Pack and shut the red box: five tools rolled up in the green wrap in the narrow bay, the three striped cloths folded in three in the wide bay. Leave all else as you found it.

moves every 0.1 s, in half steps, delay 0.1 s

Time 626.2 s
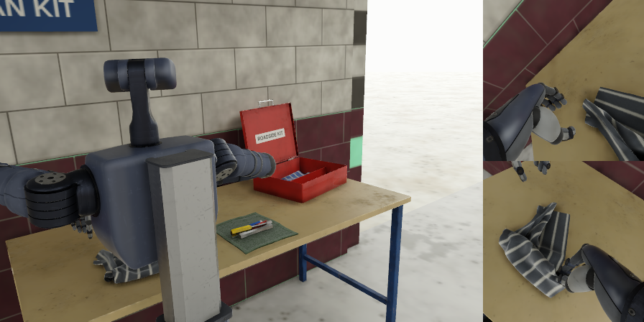C515 R425652565506589455432537563000t516541625i522550625m508548626r487547621l472549609e516595596 L359641567501600498547498412048t515485624i521422625m504422625r488421621l472419609e319562490

L489508519503500499500e501508505
hold
L499502502502500501500
hold
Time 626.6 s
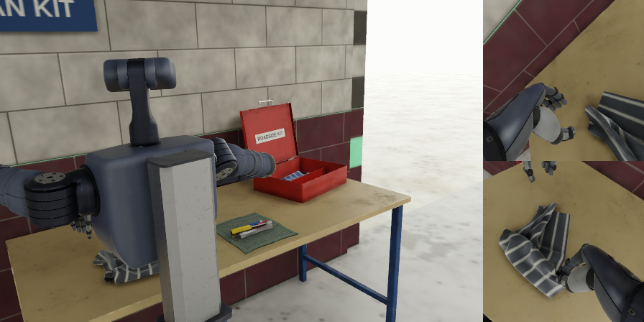C515 R425652565506589455432537563000t516541625i522550625m508548626r487547621l472549609e516595596 L356643572501600500546499411048t515485624i521422625m504422625r488421621l472419609e320563492

hold
L502504501494502499500
L503510502488502497500
L507516504480502498500
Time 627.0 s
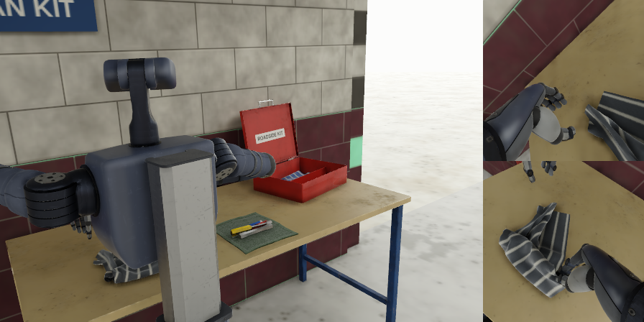C515 R425652565506589455432537563000t516541625i522550625m508548626r487547621l472549609e516595596 L357644572501600498546498411048t515485624i521422625m504422625r488421621l472419609e320563492

L508520502477502496500
L508522502477502496500
L508522502476502497500
L508522502476502497500
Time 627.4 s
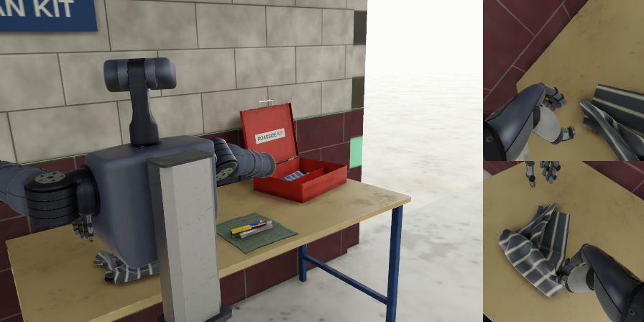C515 R425652565506589455432537563000t516541625i522550625m508548626r487547621l472549609e516595596 L358648572504598482544483412048t515485624i521422625m504422625r488421621l472419609e323564498

L507522504477500496500
L507522504477500496500
L508522502477502496500
L508526502480502498500e521516527
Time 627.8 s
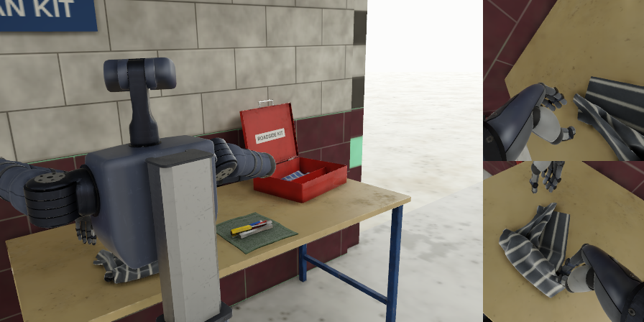C515 R425652565506589455432537563000t516541625i522550625m508548626r487547621l472549609e516595596 L360652572506593465543466416048t515485624i521422625m504422625r488421621l472419609e328566505

L506528501487502499500e521512524
L504530500
L502530501498500499500
L500528500
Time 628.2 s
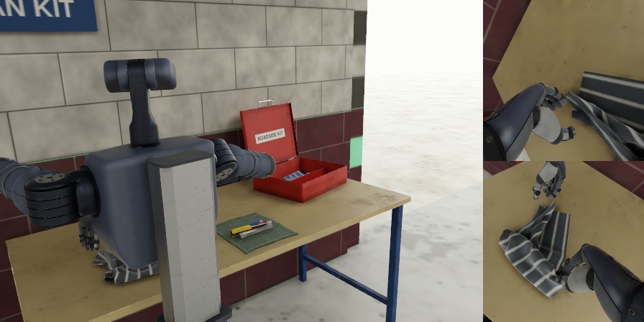C515 R425652565506589454432537563000t516541625i522550625m508548626r487547621l472549609e516595596 L361659572507589455541456420048t515485624i521422625m504422625r488421621l472419609e332570510

L500526500
L502520501
L500514500
L500506500
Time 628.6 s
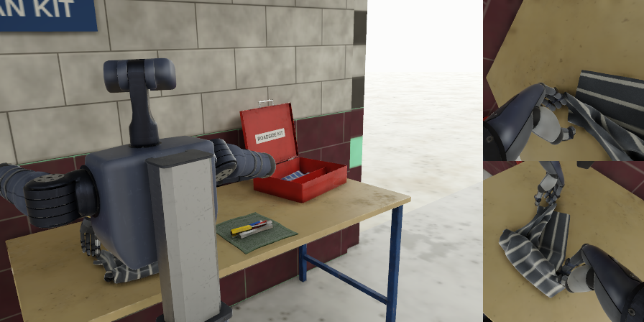C515 R425652565506589455432537563000t516541625i522550625m508548626r487547621l472549609e516595596 L362664572507589455541456420048t515485624i521422625m504422625r488421621l472419609e333574510

hold
hold
L500500500
L500502500
hold
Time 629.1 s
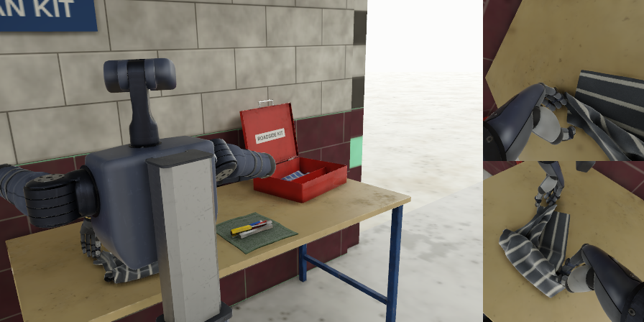C515 R425652565506589455432537563000t516541625i522550625m508548626r487547621l472549609e516595596 L362665572507589455541456420048t515485624i521422625m504422625r488421621l472419609e333574510

L500504500
hold
hold
L498502499
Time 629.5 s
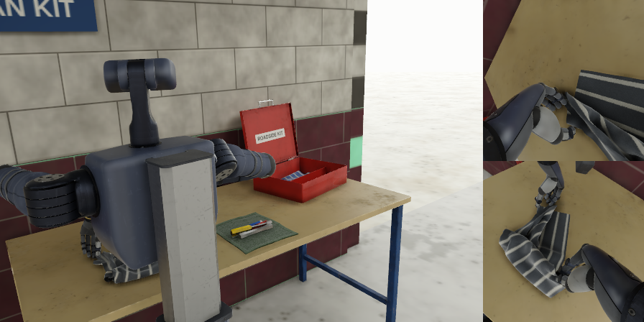C515 R425652565506589455432537563000t516541625i522550625m508548626r487547621l472549609e516595596 L362666572507589455541456420048t515485624i521422625m504422625r488421621l472419609e333575511

L494504499
L487504499
L481502500
L477504500i500498500
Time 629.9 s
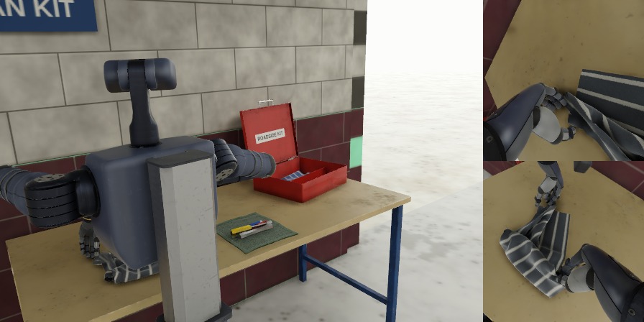C515 R425652565506589455432537563000t516541625i522550625m508548626r487547621l472549609e516595596 L360666572507589455541456420047t515485624i521424625m504422625r488421621l472419609e333575510

L475504499
L475504499i500496501
L475504499
L473504498i500495501
